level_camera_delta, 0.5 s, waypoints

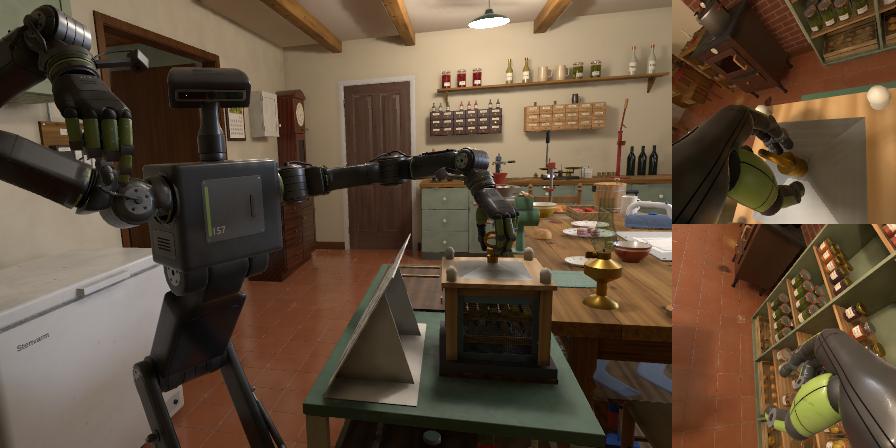R -299 27 609, 0 100 0, 71 0 -70, 22, tips 15 21 124, 15 72 125, 6 43 74, -10 40 66, -21 39 60. L 353 248 1025, -2 100 0, -34 -1 94, 37, tips 15 -21 125, 24 -73 126, 6 -73 125, -10 -41 63, -21 -39 58. Base. Camera 514, -1 17 99, 100 4 0

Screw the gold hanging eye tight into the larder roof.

R500500499500500500499t500500500i500500500m500500500r500500500l500500500 L499499498500397500500t500501500i500500500m500500500r500500503l500500501 B500500500
